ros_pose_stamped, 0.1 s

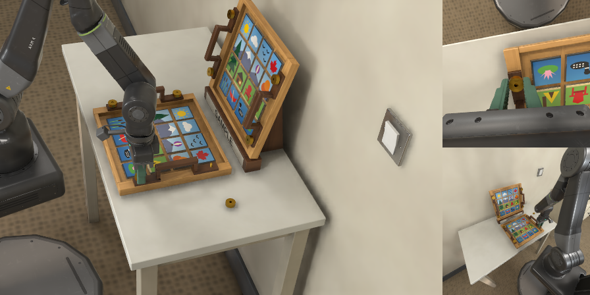R 327 -235 873, 0 0 -100, 28 96 0, 23. Base. Camera -175 -1270 2019, 43 60 -67, 85 -52 8
pose: {position: {x: 0.3266, y: -0.2347, z: 0.8726}, orientation: {x: -0.141, y: -0.990, z: 0.000, w: 0.000}}
gripper: {position: 0.0234}
base: {forward: 0.0000, left: 0.0000, turn_left: 0.000}

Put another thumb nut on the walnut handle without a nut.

pose: {position: {x: 0.3270, y: -0.2339, z: 0.8725}, orientation: {x: -0.147, y: -0.989, z: 0.000, w: 0.000}}
gripper: {position: 0.0334}
base: {forward: 0.0000, left: -0.0001, turn_left: 0.000}
